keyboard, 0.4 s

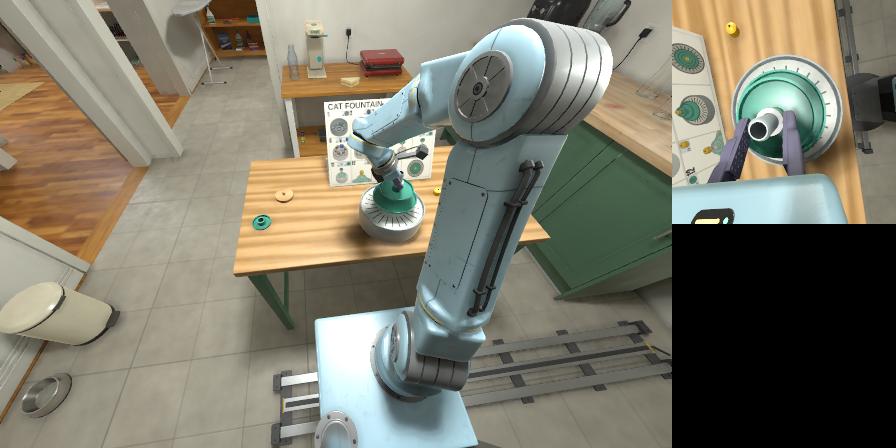R 185 453 489, 57 82 7, 12 0 -99, 36. Base. Camera 1491, 0 80 60, 100 0 0

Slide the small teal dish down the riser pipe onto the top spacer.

> a36 r10 s3 z4
